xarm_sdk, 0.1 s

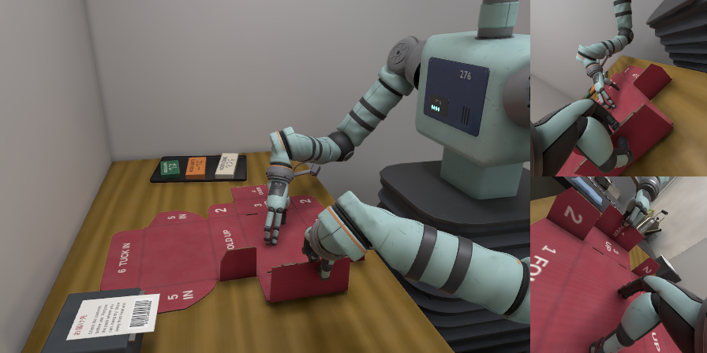R 448 -29 13, 2 2 -100, 47 88 3, 81, tips 14 -8 103, 18 86 105, 4 86 105. L 427 183 61, 2 -14 -99, -10 98 -14, 0, tips 14 -25 89, 17 -38 87, 5 -37 60. Base. Camera 620 700 481, -18 -90 -40, -98 19 0
right.set_servo_cartesian([447.7, -28.5, 13.2, 178.5, 0.6, 152.2])
right.set_gripper_position(850)
right.move_thumb(13.8, -7.7, 102.6)
right.move_index(17.8, 86.1, 105.3)
right.move_middle(3.5, 86.4, 105.0)
left.set_servo_cartesian([427.1, 182.7, 61.5, -172.0, 0.3, -173.9])
left.set_gripper_position(1)
left.move_thumb(14.4, -24.6, 89.3)
left.move_index(17.3, -37.9, 86.8)
left.move_middle(5.0, -36.6, 60.0)
base.move(0.0, 0.0, 0.0)

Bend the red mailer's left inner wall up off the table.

right.set_servo_cartesian([447.6, -29.0, 2.5, 178.7, 0.2, 152.4])
right.set_gripper_position(700)
right.move_thumb(11.5, -3.4, 103.3)
right.move_index(17.8, 86.3, 104.9)
right.move_middle(4.6, 85.6, 107.0)
left.set_servo_cartesian([427.7, 184.3, 64.8, -173.4, -0.1, -173.9])
left.set_gripper_position(0)
left.move_thumb(16.4, -42.0, 81.3)
left.move_index(20.3, -25.4, 79.3)
left.move_middle(5.0, -36.4, 57.5)
base.move(-0.1, 0.1, 0.0)
